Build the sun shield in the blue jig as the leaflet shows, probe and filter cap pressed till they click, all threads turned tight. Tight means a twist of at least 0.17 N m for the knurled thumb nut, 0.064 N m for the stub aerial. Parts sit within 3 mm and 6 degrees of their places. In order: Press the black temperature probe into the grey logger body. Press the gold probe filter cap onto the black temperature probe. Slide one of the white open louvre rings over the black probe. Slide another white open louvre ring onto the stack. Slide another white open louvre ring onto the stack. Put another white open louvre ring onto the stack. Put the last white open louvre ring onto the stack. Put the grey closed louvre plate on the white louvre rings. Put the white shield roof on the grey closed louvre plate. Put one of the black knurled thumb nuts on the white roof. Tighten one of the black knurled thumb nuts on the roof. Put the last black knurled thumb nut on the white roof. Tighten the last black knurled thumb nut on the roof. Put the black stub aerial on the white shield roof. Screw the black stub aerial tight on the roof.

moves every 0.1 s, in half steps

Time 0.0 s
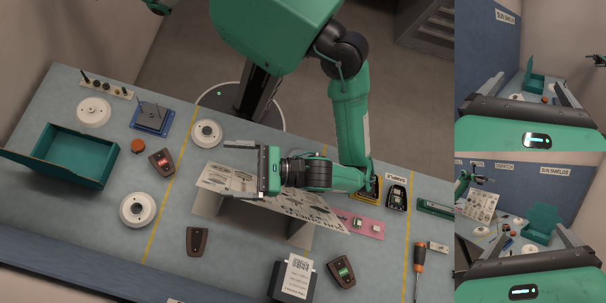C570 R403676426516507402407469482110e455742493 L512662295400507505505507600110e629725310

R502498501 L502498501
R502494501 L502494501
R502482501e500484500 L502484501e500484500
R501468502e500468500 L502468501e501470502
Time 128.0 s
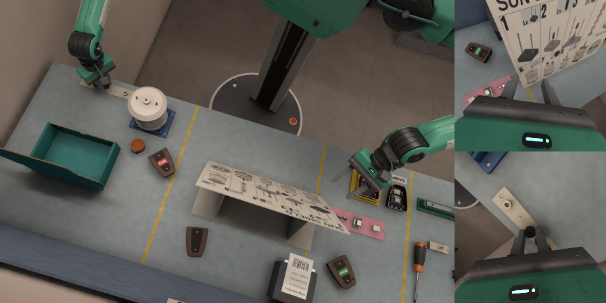C570 R410744394500600500428500431023e431672483 L603704293456582464437500577050e710625343

R504430493500498500500
R508434485500496500500
R512438469500494500500
R518442453500490500500
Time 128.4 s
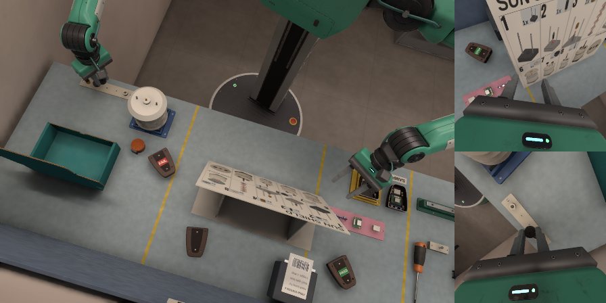C570 R412731389500600500430500428023e429668481 L604703293456582464437500577050e710625343

R527440434500486500500
R532434424500484500500
R540430422500484500500e500512421
R547430426500482500500
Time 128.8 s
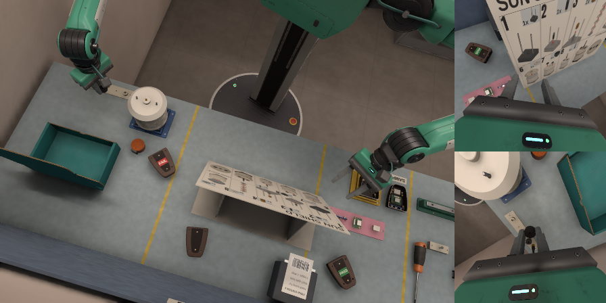C570 R419718374500600500439500421023e429670468 L603704293456582464437500577050e710625343

R566438439500476500500
R581446456498472501500
R595462477498472501500
R598474494500472500500
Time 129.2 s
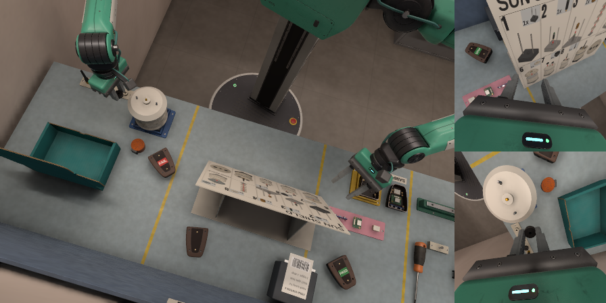C570 R434709365500600499453499412023e429670457 L603704293456582464437500577050e710624343

R581488508500478500500
R557496510499484498500
R530500510
hold
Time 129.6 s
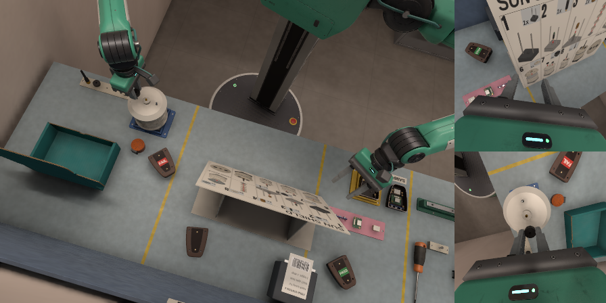C570 R447707366500600500464500407023e430671456 L604704293456582464437500577050e710625343

hold
hold
hold
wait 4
R495506506
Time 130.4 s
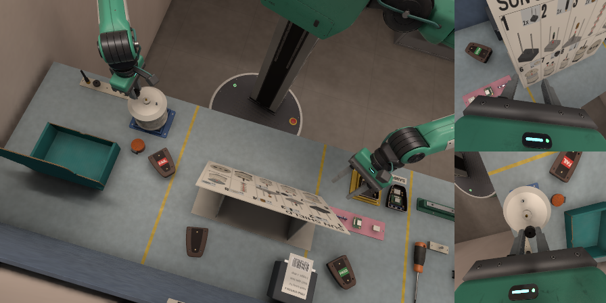C570 R446708366500600500464500407023e430671456 L604704293456582464437500577050e710625343

R492514507
R493516506
R497514503
R501514502
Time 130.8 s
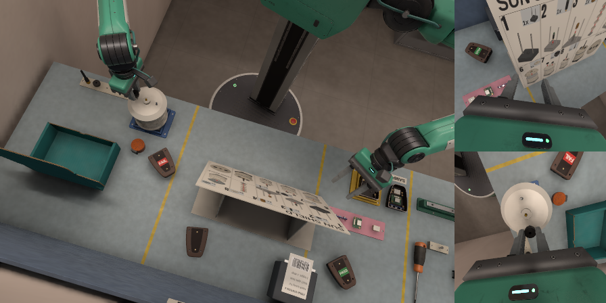C570 R445711367500600500464500407023e430672457 L604704293456582464437500577050e710625343

R501512502
hold
R501512502
hold
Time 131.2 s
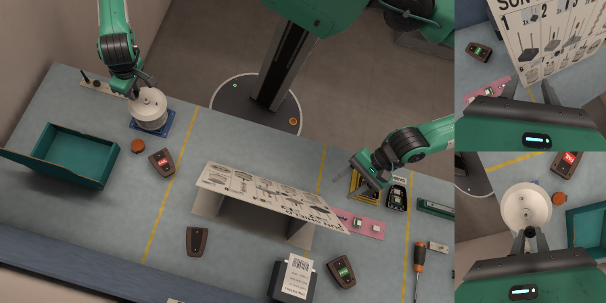C570 R445711367500600500464500407023e430672457 L604704293455582464437500577050e710625343

hold
R502508501
R505504503
hold
R504502505
